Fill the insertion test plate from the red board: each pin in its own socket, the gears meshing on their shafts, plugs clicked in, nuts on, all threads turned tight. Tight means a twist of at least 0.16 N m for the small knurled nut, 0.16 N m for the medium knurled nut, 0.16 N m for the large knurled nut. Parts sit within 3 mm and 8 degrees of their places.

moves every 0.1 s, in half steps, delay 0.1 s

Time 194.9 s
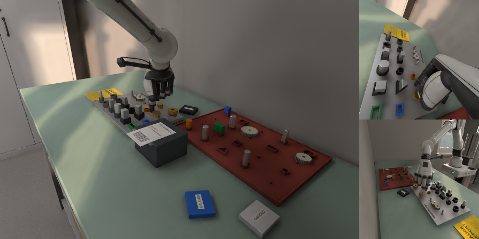C528 R480588439501600500488500599000t530562614i524568677m509562606r486557594l469555585e441477329

R574500470
R558500501i500496499
R516500535i501495499
R454498531i500498499
R420498503
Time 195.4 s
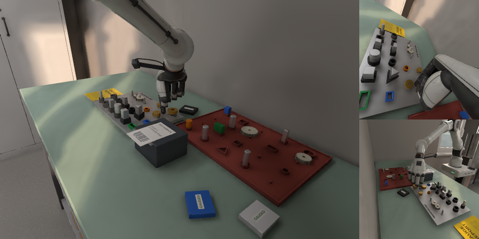C528 R490588441499600500488500599000t530562614i524569677m509562606r486557594l469555585e445481331

R445496483
R495496478i500499500
R548500471i500501500
R572500472
R560500504
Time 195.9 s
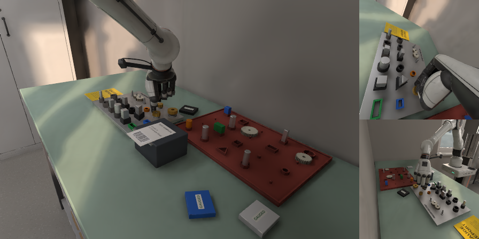C528 R484588437500600500488500599000t530562614i524573678m509562606r486557594l469555585e442478328

R516502533i501493498
R454498531i500502501
R420498503i500502501
R443496483i499502501
R495496478
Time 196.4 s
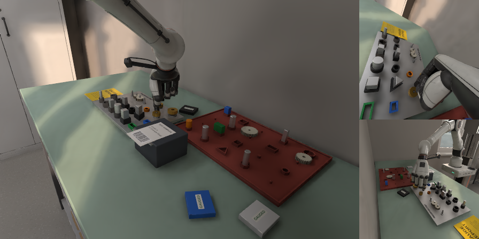C528 R480589440500600500488500599000t530562614i525567677m509562606r486557594l469555585e441478329

R550498471
R574500472
R560502502
R514502533i501494498
R454498531
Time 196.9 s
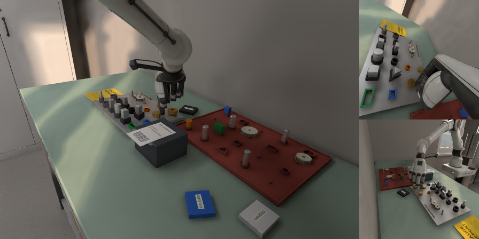C528 R491589437500600500488500599000t530562614i525567677m509562606r486557594l469555585e446480329

R420498501i500502501
R443496483i500502501
R495496478i499503501
R550498471
R574500472i500501500
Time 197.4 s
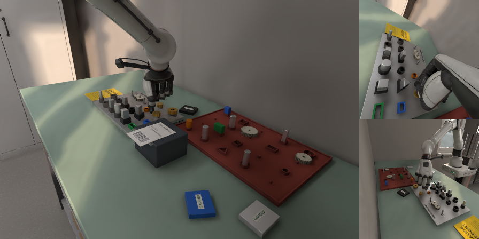C528 R481589438501600500488500599000t530562614i525567677m509562606r486557594l469555585e441477329

R560500502
R516500535i501496499
R454498531i500498499
R420498501i500499500
R443498483
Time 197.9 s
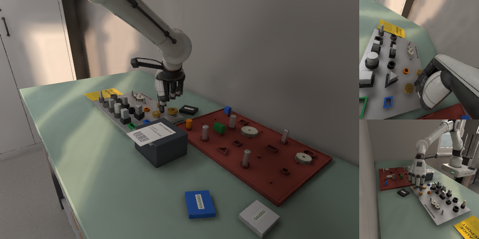C528 R485589441499600500488500599000t530562614i524568677m509562606r486557594l469555585e442479330

R495496478
R548498471
R574500472
R560502504
R524502535i501494498
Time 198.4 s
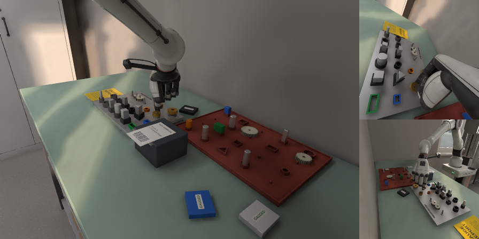C528 R488588436500600500488500599000t530562614i523575679m509562606r486557594l469555585e444479328

R498498536i500497499
R497498514i500498499
Ri499500500
Ri500501500
R494498496i500502501
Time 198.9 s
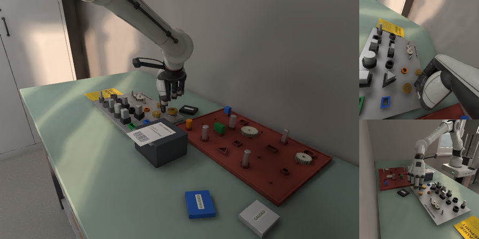C528 R491589442500600500488500599000t530562614i525567676m509562606r486557594l469555585e446483332

R454496491
R421496485
R441496482
R495496478
R550498471
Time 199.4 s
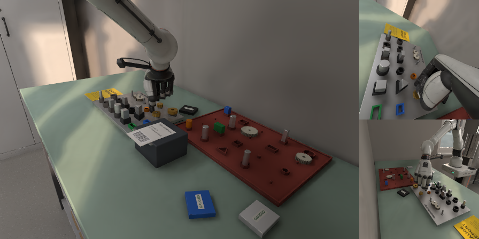C528 R480589439501600500488500599000t530562614i525568677m509562606r486557594l469555585e441477329

R574498470
R558500503500498500500
R514500537i500494498
R454498531i500498499
R420498501
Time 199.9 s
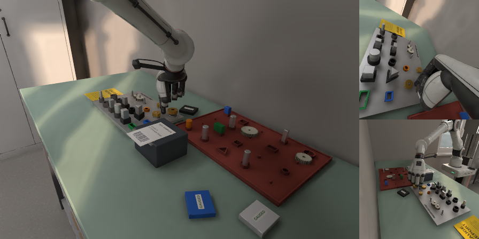C528 R490589441499600500488500599000t530562614i524568677m509562606r486557594l469555585e445482331

R447496485i500498499
R501496484i500499500
R551498479i500501501
R572500476
R554500501
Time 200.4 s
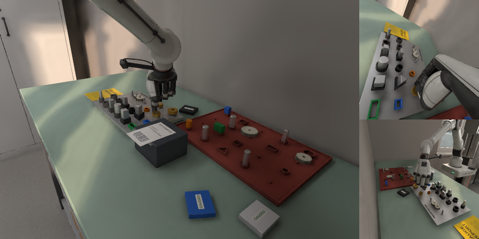C528 R487588438500600501488499599000t530562614i524572678m509562606r486557594l469555585e445479329

R512500529i500497499
R450498525i500501500
R418496499
R447496485
R501496484
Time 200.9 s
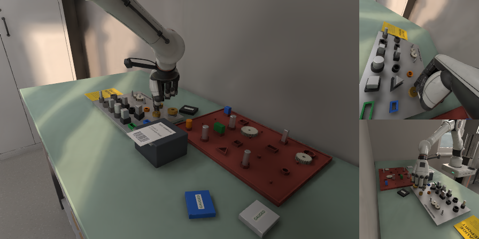C528 R482589441500600500487500599000t530562614i525565676m509562606r486557594l469555585e442479330

R551500477i499502501
R572498476
R556500499i500499500
R518500531i500498499
R496498532
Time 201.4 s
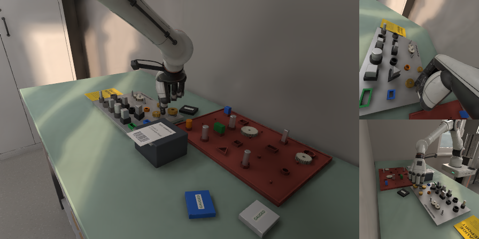C528 R492589439500600501488499599000t530562614i524568677m509562606r486557594l469555585e447483331

hold
hold
Ri500502501
R502496498
R504482496
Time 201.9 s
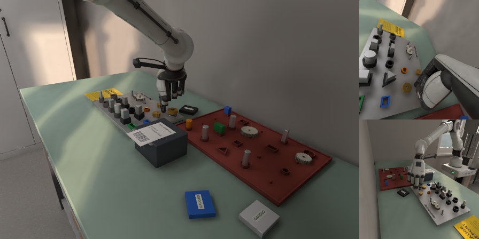C528 R491589442500600500488500599000t530562614i525565676m509562606r486557594l469555585e447483332

R508466492500502500500i499502501
R515462489500508500500
R519470487500514500500
R515482489500522500500
R510488493500532500500
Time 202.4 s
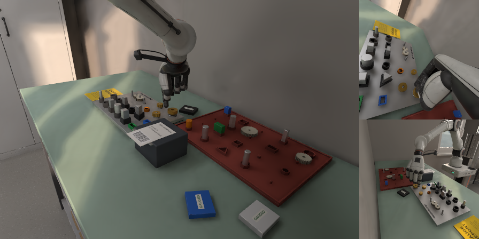C528 R494582440500600500493500600000t530562614i524568677m509562606r486557594l469555585e446481329

R508490494500536500500
R508492492500536498500
R511494491500534498500
R508494492500532498500
R510494493498530498500
